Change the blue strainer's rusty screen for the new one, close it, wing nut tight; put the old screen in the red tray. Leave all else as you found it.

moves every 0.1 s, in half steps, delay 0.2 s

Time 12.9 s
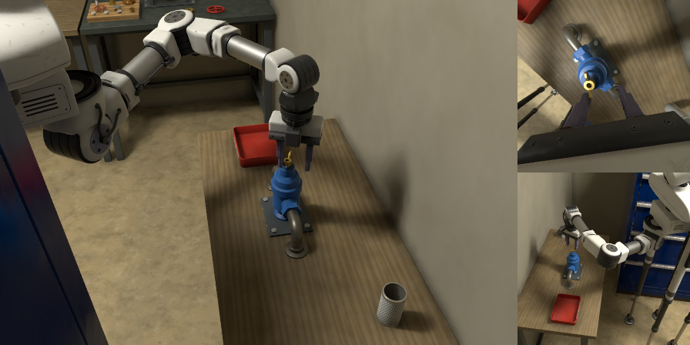C539 R521671461500600500597500476051e454616522

R485506523
R493504509
hold
hold
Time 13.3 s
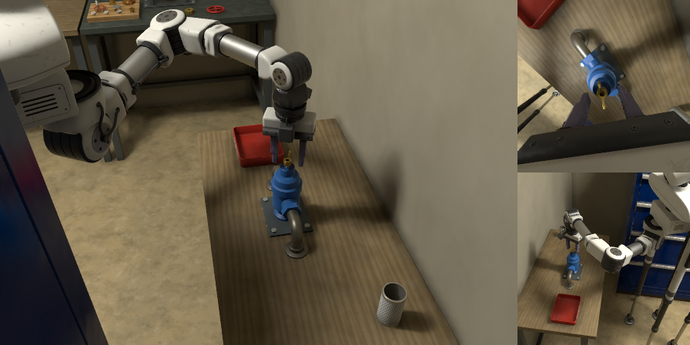C539 R517673467500600500597500476051e448617525

hold
hold
hold
R500500502500500500463
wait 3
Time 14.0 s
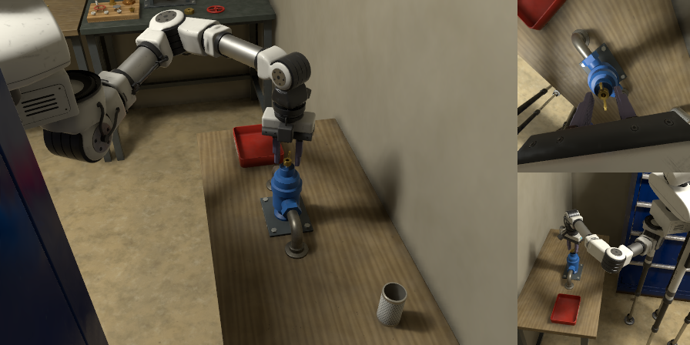C539 R517673467500600500597500476038e448617526

hold
hold
hold
hold
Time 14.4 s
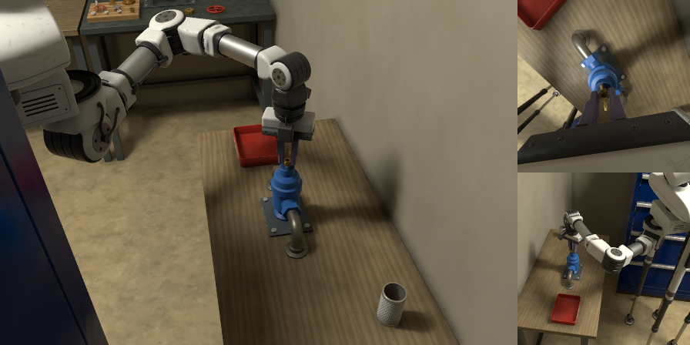C539 R517673467500600500597500476018e448617526

R496492501
R490478504
R470474513
R440482528
R419504537
R411534541
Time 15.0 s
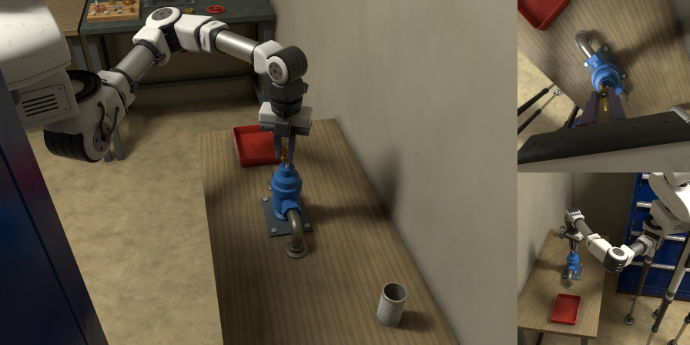C539 R514669468500600500597500476018e445616527

R419560537
R432580531
R447594523
R458602519
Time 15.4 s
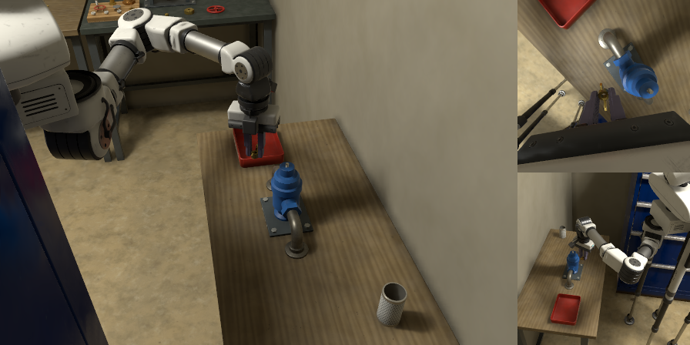C539 R496676477501600500597499476018e425620533

R472602513e472558504
R483596507
R490584504
R494568503
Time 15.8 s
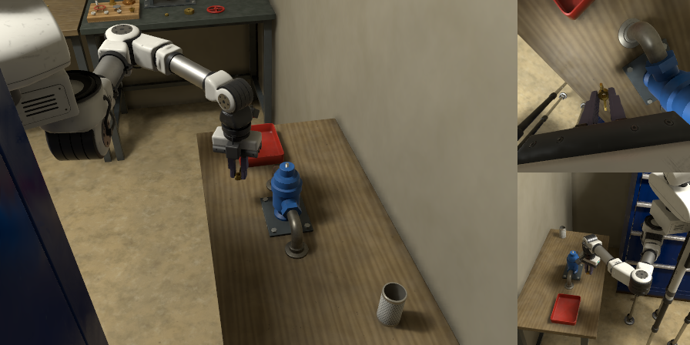C539 R487697481500600500597500476018e414631535

R498552500
R500536500
R500520500
R500508500
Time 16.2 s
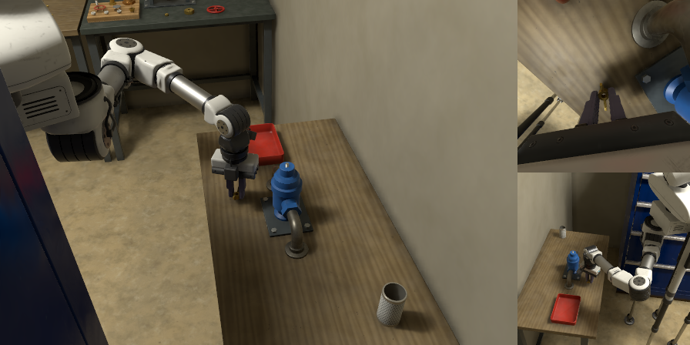C539 R485714481500600500597500476018e414640535

hold
hold
R500506500500500500514
hold
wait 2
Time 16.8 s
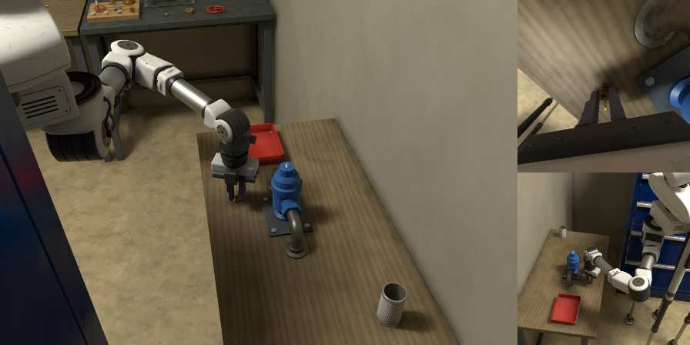C539 R485715481501600500597499476018e414640535

hold
hold
R500488500500500500522
R500470502
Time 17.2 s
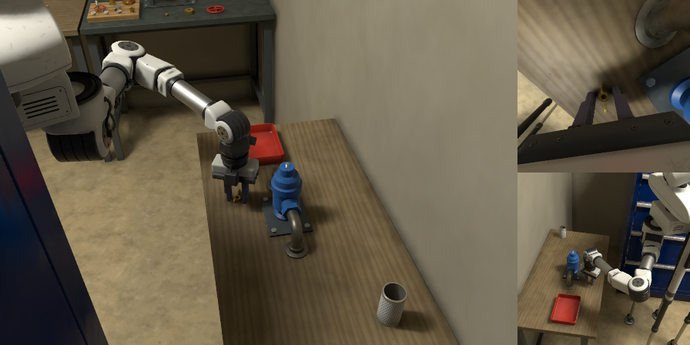C539 R485716481500600500597500476032e414640535

R502446502
R504422497
R507406495e502460500
R515402494
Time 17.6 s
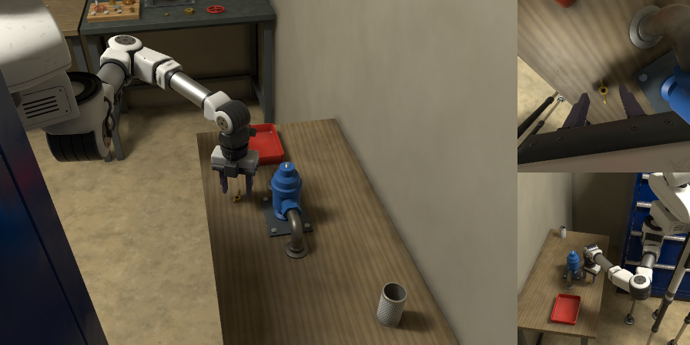C539 R486707482501600500597499476054e414637535

R525402490
R534406484
R545412479
R561422474
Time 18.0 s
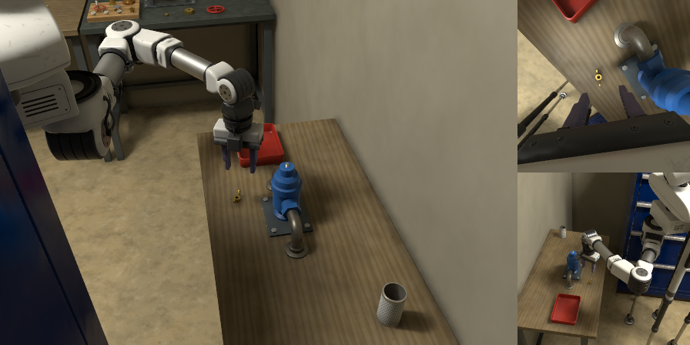C539 R490686480501600500597499476054e416627535

R574440468
R583462462
R581486463
R572510468
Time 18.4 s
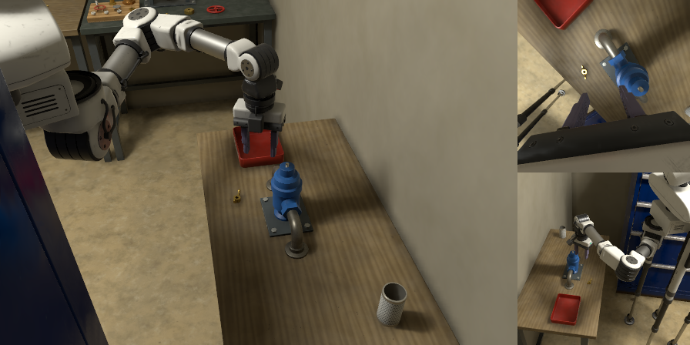C539 R503670473500600500597500476054e431618531

R551528478
R525540490
R508540499
R500532500
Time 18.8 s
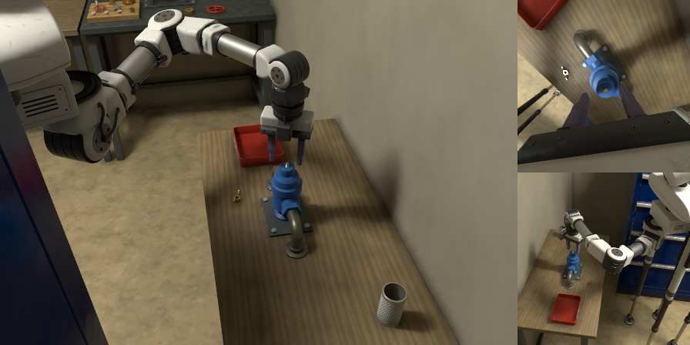C539 R517673467500600500597500476054e447617526

R498520500
R500508500
hold
hold
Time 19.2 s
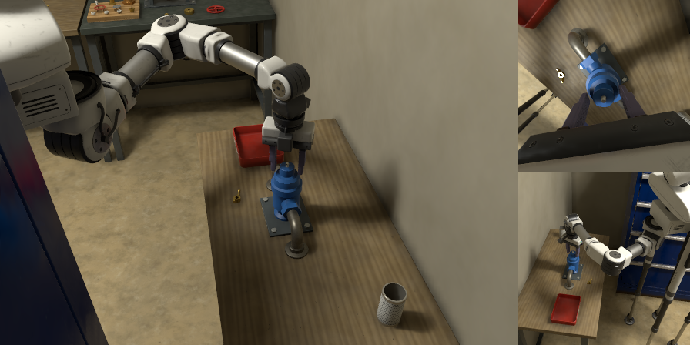C539 R517679467500600500597500476054e448620526

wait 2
R500500500500500500460
R500500500500500500460
R500500500500500500460
hold
R500500500500500500460
R500500500500500500490
